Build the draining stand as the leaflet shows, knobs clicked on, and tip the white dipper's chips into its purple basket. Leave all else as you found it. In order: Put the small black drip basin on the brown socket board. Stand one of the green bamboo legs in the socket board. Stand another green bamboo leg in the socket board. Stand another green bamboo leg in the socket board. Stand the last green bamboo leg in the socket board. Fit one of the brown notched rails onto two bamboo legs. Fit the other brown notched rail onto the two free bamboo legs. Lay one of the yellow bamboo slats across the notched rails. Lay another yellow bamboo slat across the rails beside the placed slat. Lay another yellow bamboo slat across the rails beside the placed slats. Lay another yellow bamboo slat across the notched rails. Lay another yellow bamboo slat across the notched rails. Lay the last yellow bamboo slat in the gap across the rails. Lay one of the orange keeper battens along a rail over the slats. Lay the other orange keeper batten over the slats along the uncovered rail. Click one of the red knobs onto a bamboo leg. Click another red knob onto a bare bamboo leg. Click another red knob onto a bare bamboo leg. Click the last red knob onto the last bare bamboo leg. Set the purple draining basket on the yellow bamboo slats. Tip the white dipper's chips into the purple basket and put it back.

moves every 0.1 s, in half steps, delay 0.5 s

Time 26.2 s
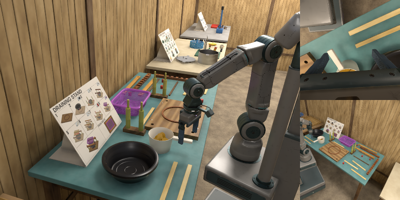C526 R546661485500600500439499421110e622565511

hold
R500496500
R500488500e500488500
R500476500e500474500
R500464500e500460500
R500454500e500456500
R500442500e506454500
R500446500e504456499
R500454500e502456499
R501460502e498456501
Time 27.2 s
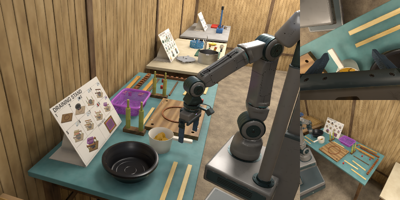C526 R546657485500600500439499421110e622561511

R501458502e498456501
R500456500e500456500
R500454500e502456499
R500454500e500456500
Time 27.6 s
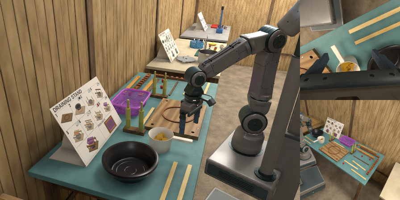C526 R546646485500600500439499421110e622551511

R500456500e500456500
R500458500e500456500
R500458500e498456501
R500458500e498456501
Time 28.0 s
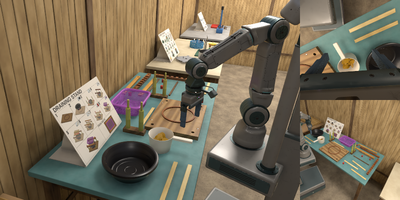C526 R546638485500600500439499421110e622542511

R500458500e500456500
R500458500e500456500
R500460500e500456500
R500468500e494456500
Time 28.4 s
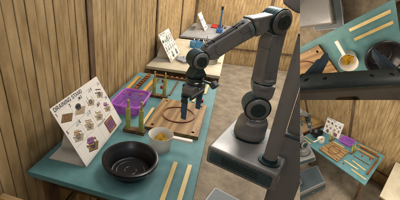C526 R546629485500600500439499421110e622533511

R500480500e496468501
hold
hold
hold
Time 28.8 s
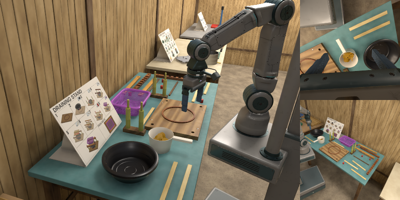C526 R546620485500600500439499421110e622524511

hold
hold
R488508492506494500460
R474522480513488502460
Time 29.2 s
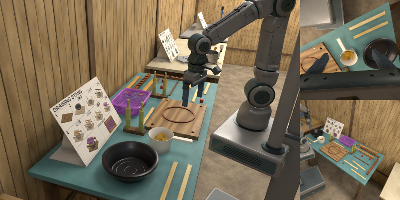C526 R546617485500600500439499421110e621520511

R450544461524480503460
R433558447531472502466
R421568436537466502500
R417572432538464501500
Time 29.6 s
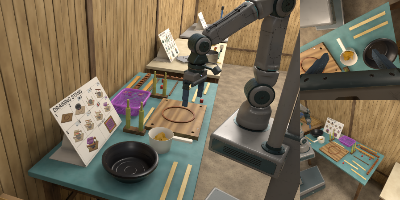C526 R545617484499600501440500420110e620521512

R417572429540462500500
R415572430543464497500
R415572430543466494500
R417570429543466492500
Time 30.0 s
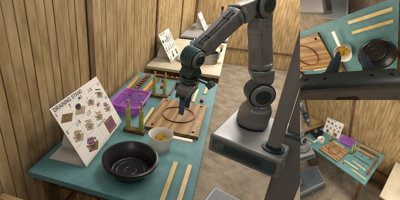C526 R533628475497598520455517412046e595526510

R415568430543468489500
R417566432545470487500
R420564432543472486500
R428560436539474484500
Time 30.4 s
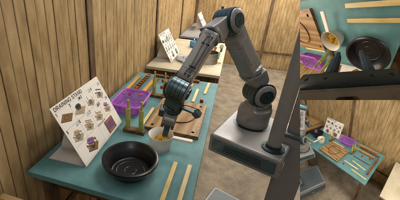C526 R516642460491589545479543412046e567544493

R444546451530480489500
R462528469522486492500
R480510486
hold
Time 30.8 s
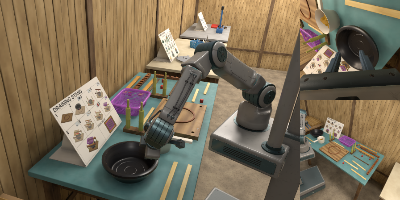C526 R499657446486572568501568427046e553573470

hold
hold
hold
hold
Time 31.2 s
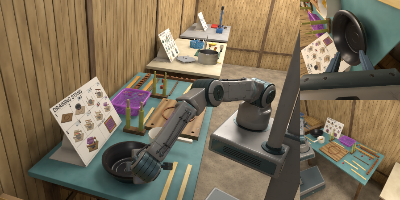C526 R491664438484562577513579440046e553596457

R503520500
R504546499
R502570506500498500500
R500576516
R496566532
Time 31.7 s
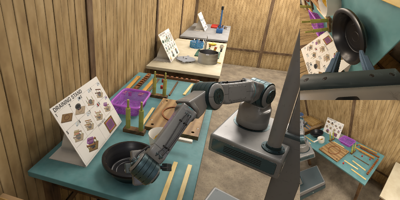C526 R490664438483562577513579440046e553596457

R493550543497500500500
R492532539
R495520528
R498510513
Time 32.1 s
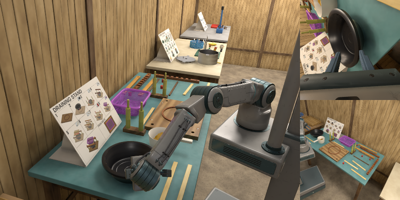C526 R491674439483562577513579440046e552602456

hold
hold
hold
R500500500500500500496
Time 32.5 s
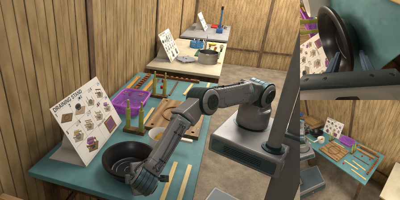C526 R490683446483563576513578439046e549602460

hold
R500500500500500500496
hold
R501500502500500500496
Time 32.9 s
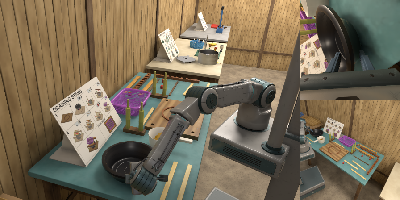C526 R489684447483563576513578439046e549602460

hold
R500500500500500500496
hold
R500500500500500500496
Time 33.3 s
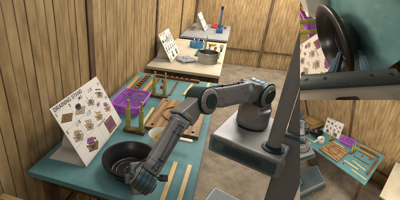C526 R489684447483563576513578439038e549602460

hold
R501498502500500500496
hold
R500500500500500500496
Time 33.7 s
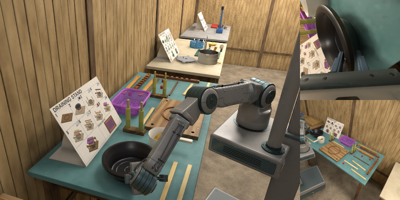C526 R489684447483563576513578439030e549603460

R500500500
R500500500500500500496
hold
R500496500500500500496
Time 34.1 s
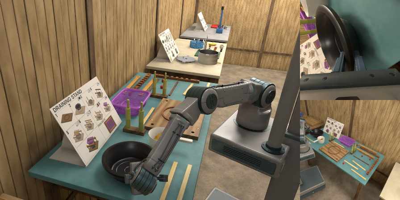C526 R490684447483563576514578439022e549602460

R501476502
R504450507e496460514
R511416522
R519394540503502500500
R525384556503504500500
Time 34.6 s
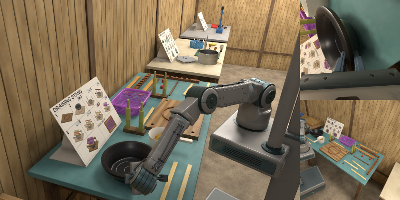C526 R489684447483563576513578439018e549602460

R532390570502506499500
R540402585500506500500
R546412595503508500500e530392574
R550422603503508500500
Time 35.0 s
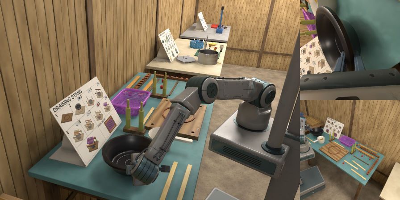C526 R491670451483563576513578439018e549587465

R550428605502508499500
R551428607502508499500
R552428606502508499500
R552436608503508500500
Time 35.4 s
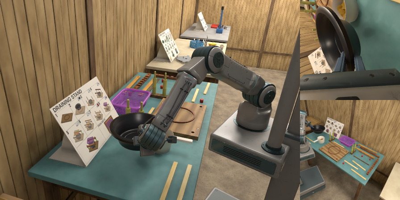C526 R499649467485563577511578438018e555564478

R553448613503508500500
R557472617502508499500
R559496619502508499500
R556526616502508499500
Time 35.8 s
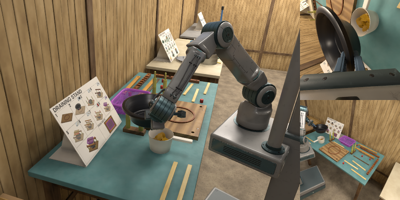C526 R509635489489563577508578438018e565545493

R552550608503508500500
R550568603501508502500
R547576600500506500500
R549578598502506499500
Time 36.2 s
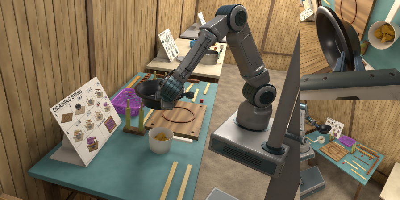C526 R520629512493562578505578438018e578534504

R547578597502506499500
R547578597503506500500
R547578597501506502500e448538540
R547576594500506500500e445542543
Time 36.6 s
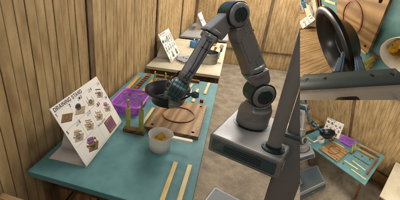C526 R530641534497562578502578438018e578533510

R541570586500506500500e446546542
R534554566502504499500
R523536544
R511516522
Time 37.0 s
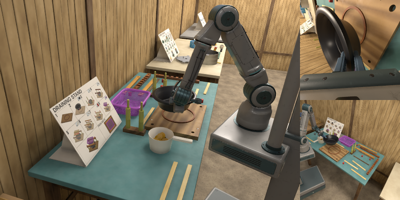C526 R540658554500562579499579438018e569539516

hold
hold
hold
hold
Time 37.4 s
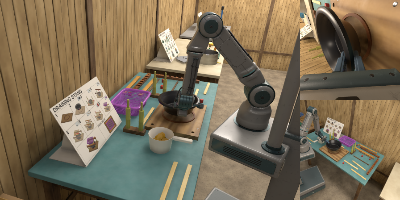C526 R547670568503562578498578438018e560547523

R500514500501502502500
R502528499501502504500
R500530500
R500522500
R500518500
R500516500
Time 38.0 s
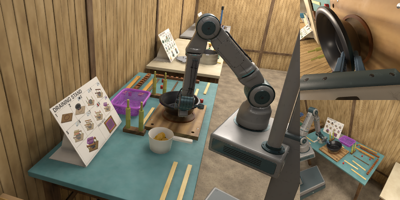C526 R547671569503562578498579438018e559548524

R500510500
hold
hold
R500500500500500500527
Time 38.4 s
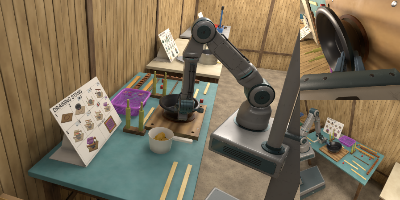C526 R548676569502562578496578438018e554553525

hold
hold
hold
hold
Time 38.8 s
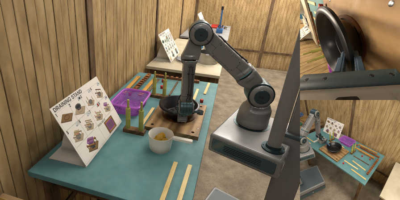C526 R548678569502562578496578438018e553554525

hold
R500484482500500500488
R498468464
R498448452
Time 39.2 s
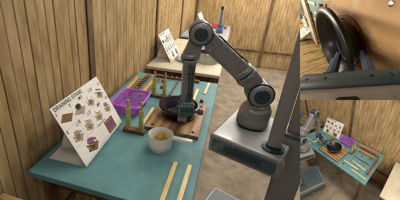C526 R548678569502562578496578438045e553554525

R497432460498504501500
R490414498496512511500
R485406540494524524500
R478412575491534535500
R474422589490542540500
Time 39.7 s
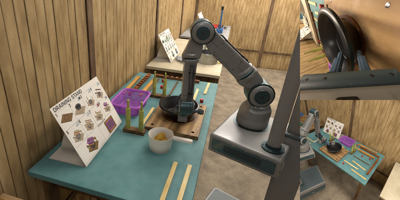C526 R547674564502562579496579438033e557549521

R471428594491546542500
R471430594491546542500
R470430593492546539500
R470428593492548539500
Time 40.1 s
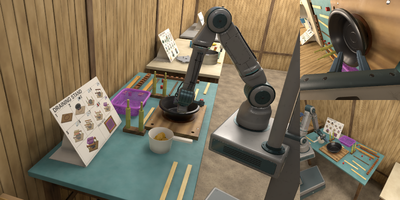C526 R545657566504565576480575437033e575535523

R470428593493550538500
R471428594493550538500
R471430594495552536500
R470430593496552535500
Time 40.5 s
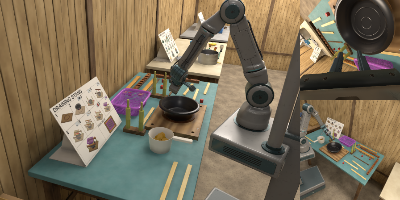C526 R539642585507572570441559445033e586530529

R470430593496552532500
R471430592495554531500
R471430592495554531500
R470430593497554530500
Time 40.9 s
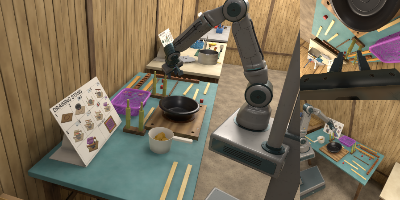C526 R532627604511578562412537469033e588530535

R471432589498554528500
R473436582500550524500
R479450564500538518500
R486466542501526513500
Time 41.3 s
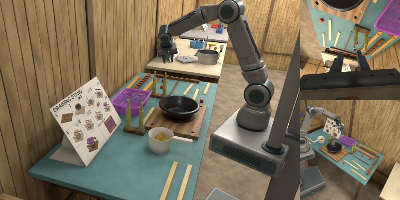C526 R526613623515583553401515505033e583535544

R493484519501514507500
R498494507
hold
hold
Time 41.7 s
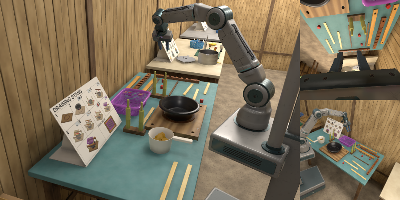C526 R520599640518587545409497540033e575546556

R504516507496500501500
R508536515490500504500
R512564526482502507500
R516582531478502511500
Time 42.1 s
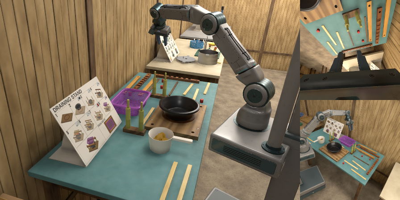C526 R519596644518588544413494548033e573549559

R517594535474502512500
R520596535474502512500
R520596535474502512500
R520594535474502512500
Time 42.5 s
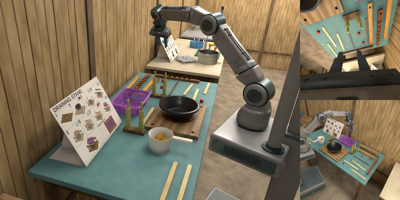C526 R521603647516591538413495549033e574551563

R519592534474502512500
R518586532475504511500
R514568525481502509500
R510546518487502506500
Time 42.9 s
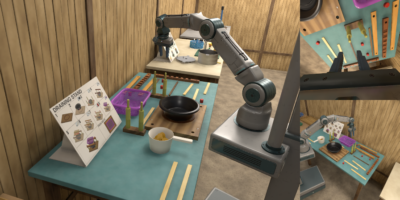C526 R524622654508598520414496551033e576560575

R504522507
R500506503498500501500
hold
hold
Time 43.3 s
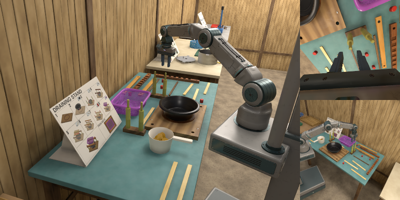C526 R528639661501600503416499553033e578575587

R500516500
R500534500498500501500
R500556500
R500566500
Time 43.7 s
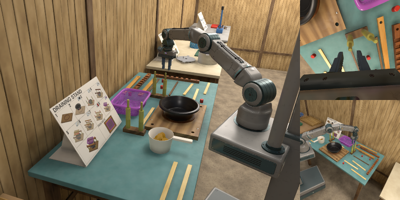C526 R528642662499600500416499554033e579578589

R500562500e502518509
R500550500e502516509
R500534500e502512506
R500526500
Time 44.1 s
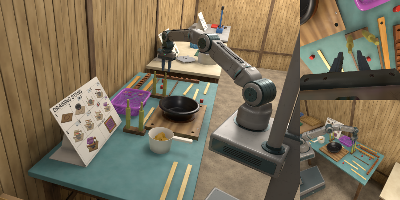C526 R528648662499600500416499554033e578580590

hold
R500504500
hold
hold
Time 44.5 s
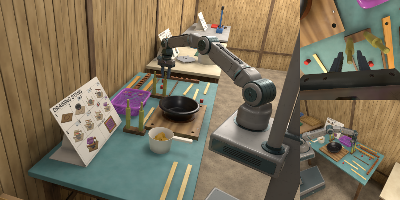C526 R528659662499600500416499554033e579583592

R500500500500500500467
hold
hold
hold
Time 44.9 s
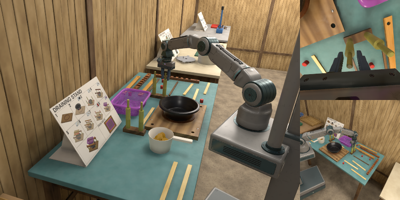C526 R528661662499600500416499554033e579584592

R500496500
R500484500
R503466497
R519448486
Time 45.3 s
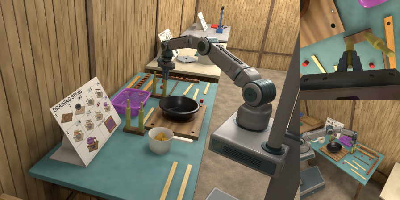C526 R528661662499600500416499554011e579584592

R540442473
R570456455
R588482442
R598498436
R599500434
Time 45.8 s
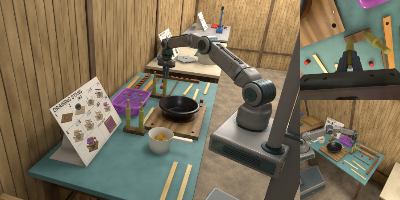C526 R529655661498600500416499554011e580579590

R599502434
R599500434
R598500433
R598500433e557446456
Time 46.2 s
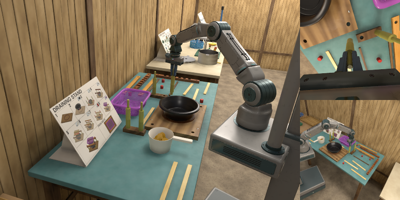C526 R545650650499600501416498554011e591557582

R597502434
R593500440
R574500451
R549500465
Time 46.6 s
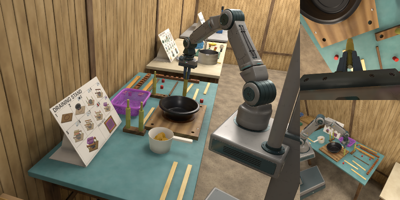C526 R565650637499600501416499554011e602543572

R524500482
R509500495
hold
hold
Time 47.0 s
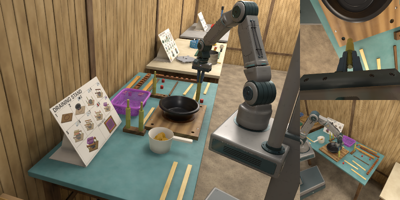C526 R584650625499600501416499554011e611535563

R497514500
R497526500
R497530500
R500524500
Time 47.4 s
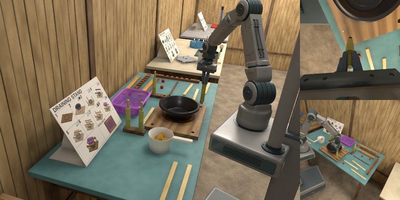C526 R587650623499600500416499554011e613533562

R502522499
R500524500
R500524500
R500522500
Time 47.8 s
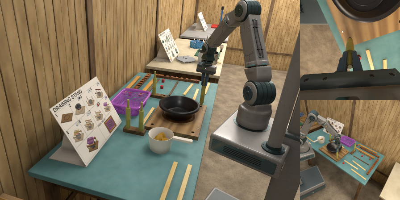C526 R587654623499600500416499554011e612535564

R500514500
hold
hold
R500502500500500500519
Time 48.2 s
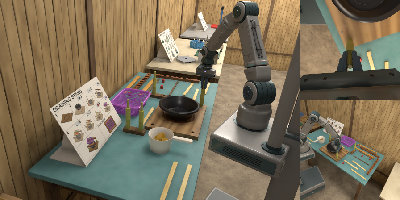C526 R587659623499600500416499554011e611537567

hold
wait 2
R500504500
hold
hold
